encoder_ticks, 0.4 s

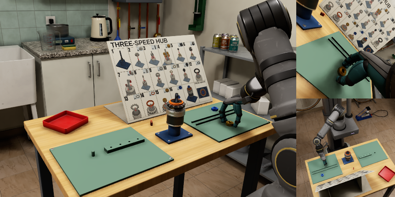R joints 7 35 -47 106 80 49 -100, 441 -274 13, -1 0 -100, 100 -1 -1, 35, tips 13 16 104, 20 63 105, 5 63 106. Torso joints 531. Base. Camera -108 461 422, 76 -54 -36, -57 -82 3
2126,2447,1512,3260,2956,2600,911,35,13,16,104,20,63,105,5,63,106,531,0,0,2048

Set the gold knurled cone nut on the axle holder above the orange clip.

2126,2447,1511,3260,2955,2600,912,25,13,22,104,20,59,105,5,57,106,531,0,0,2048
